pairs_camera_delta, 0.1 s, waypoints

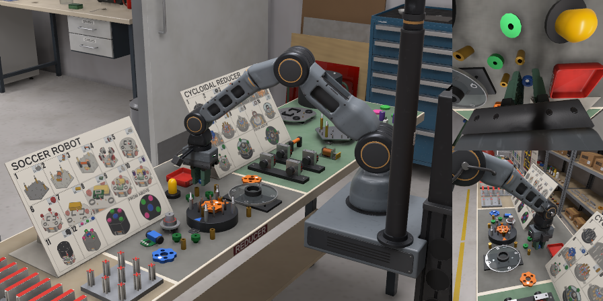R -75 88 2097, 2 93 37, -88 -16 45, 19. Base. Camera 899, -2 -93 -37

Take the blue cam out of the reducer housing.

position x=+0 y=+25 z=+12 rotation rx=+0.1 ry=+0.0 rz=+0.1 grip=-5 | base forward=+0 left=+0 turn_left=+0.0
